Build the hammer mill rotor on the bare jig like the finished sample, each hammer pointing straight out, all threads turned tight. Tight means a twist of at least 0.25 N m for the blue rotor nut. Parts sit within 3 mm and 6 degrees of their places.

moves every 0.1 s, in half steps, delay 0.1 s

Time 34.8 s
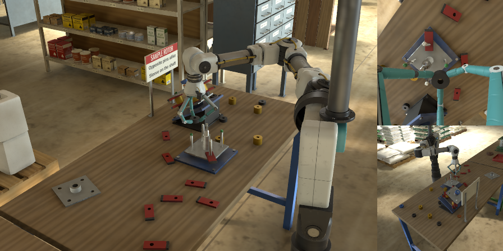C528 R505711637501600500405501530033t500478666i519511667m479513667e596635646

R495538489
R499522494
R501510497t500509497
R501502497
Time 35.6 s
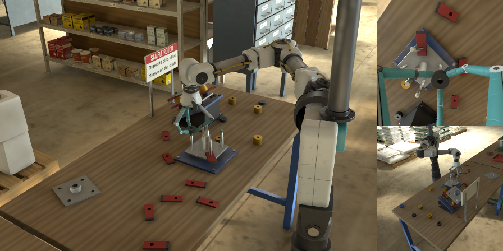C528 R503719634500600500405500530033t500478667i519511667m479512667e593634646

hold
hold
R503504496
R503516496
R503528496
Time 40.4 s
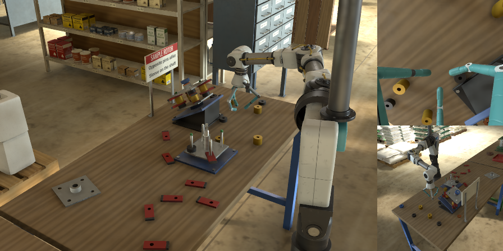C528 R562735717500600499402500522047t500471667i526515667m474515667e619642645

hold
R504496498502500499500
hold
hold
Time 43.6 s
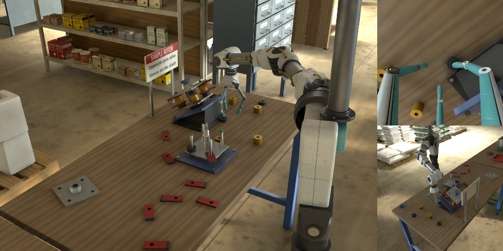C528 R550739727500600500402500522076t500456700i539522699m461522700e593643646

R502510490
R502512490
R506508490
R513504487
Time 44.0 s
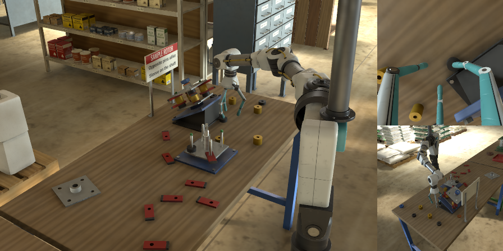C528 R550741727500600500402500522076t500456700i539522699m461522700e592644646

R523500479500504500500e523494502
R533498472500510500500
R541496466500520500500
R545496464500528500500
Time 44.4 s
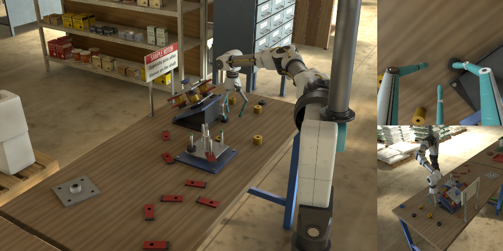C528 R553741725500600500403500525076t500456700i538523699m461522700e597643647

R545496461500532500500
R544496462500532500500
R535496467500526500500i501498500
R526492476500518500500
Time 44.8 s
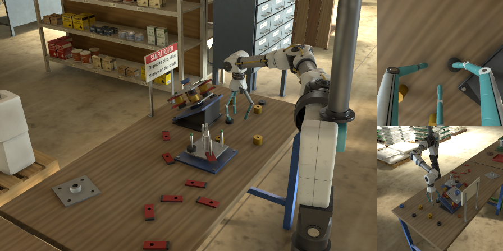C528 R560741720500600500409500541076t500456700i538523699m461522700e611642646

R514486484
R506478490
R504480494
Ri499500500
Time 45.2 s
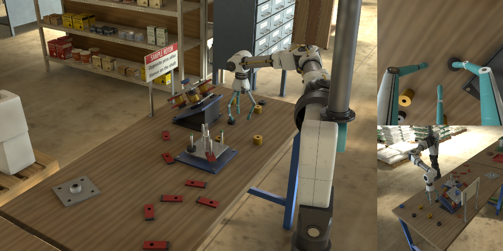C528 R562740718500600500411500546076t500456700i539521699m461522700e617642646

Ri499501500
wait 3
R500496496
R499496498
hold
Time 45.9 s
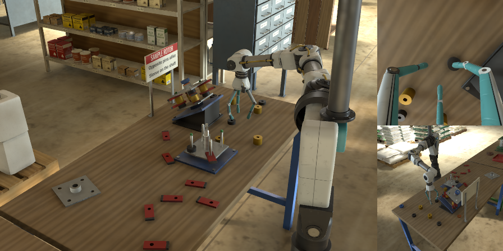C528 R562739718500600500411500546076t500456700i538522699m461522700e617642646

hold
hold
hold
R495496491t500506489i495497491m505497491
R487498488t500511474i490494476m510495476
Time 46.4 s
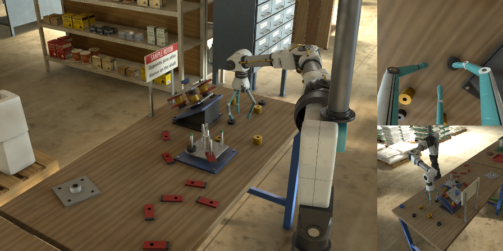C528 R562739718500600500411500546075t500456699i538522699m462522699e617642646

R478498482t500512470i490494470m511494470
R471500479t500508499i491495497m510495497
R466502477t500500498i502501498m499501498
R466504477t500502497i498499498m501499498
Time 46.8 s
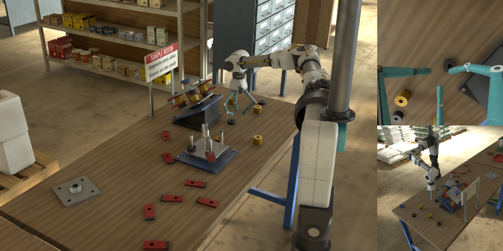C528 R558739716500600500411500546046t500470679i525515679m475515679e616642646

R469508478t500513486i485491485m514491485
R472510480t500499496i502501496m498501496
R480510483t500500497i499500496m501499496
R487506487i505503499m495503499
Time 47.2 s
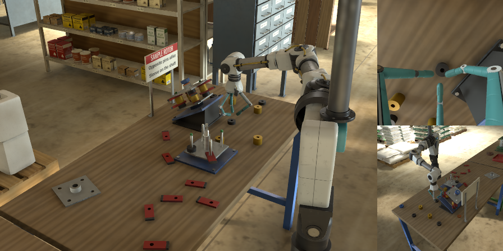C528 R553741713500600500411500546036t500474669i521512670m479512670e613642646

Rt500497499i504502498m496502498
hold
Rt500497500i503502500
hold
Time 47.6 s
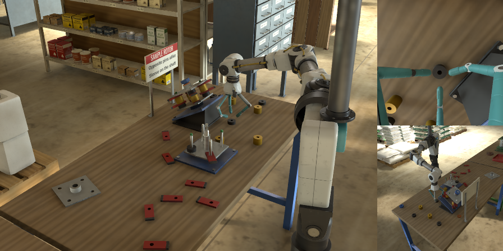C528 R552742712500600500411500546047t500470668i526515668m474515668e612642646

hold
R504518496
R504540496
R504554496
R504552496e463506503
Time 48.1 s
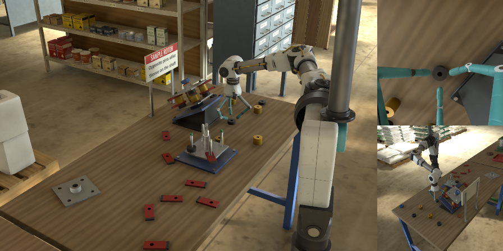C528 R552744712500600500411500546047t500470668i526515668m474515668e612642646

R502534495e471506501
Re478500500
hold
R503498496
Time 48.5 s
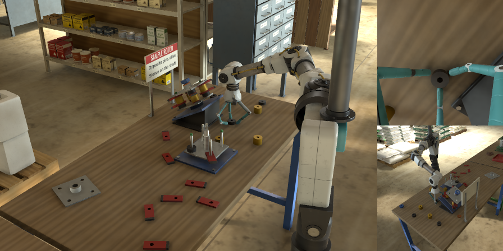C528 R552752712500600500411500546047t500470668i526515668m474515668e609643647

hold
hold
Rt500503500i497498500m502499500
Rt500505500i496497500m504498500
Rt500505500i496497500
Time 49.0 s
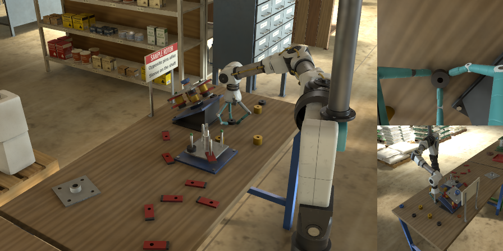C528 R552752712500600500411500546044t500472668i524514668m475514668e608643647

Rt500505500i496497500m505497500
Rt500505500i500500499m505497500
Rt500499500m505497500
Rt500503498i496498498m503498498
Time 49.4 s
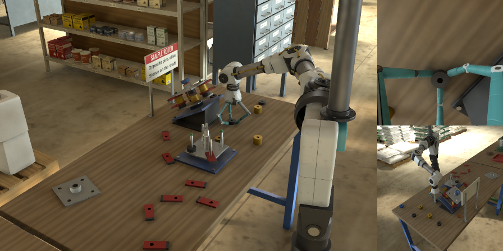C528 R552752712500600500411500546036t500477668i522513668m480512668e608643647

Rt500507496i489494496m507495495
R502494495t500511495i488493495m509495494
R499478489
R498460479500496500500
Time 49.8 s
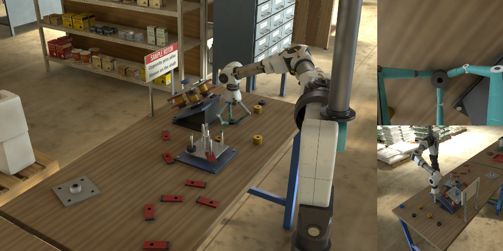C528 R552752712500600500411500546033t500477667i520512667m481511667e608643647

R489440447500484500500i490493495m509494495
R482428412500470500500
R472424382500452500500t500510495i488492494m511493494
R467424364500438500500t500511494i487491493m512492493
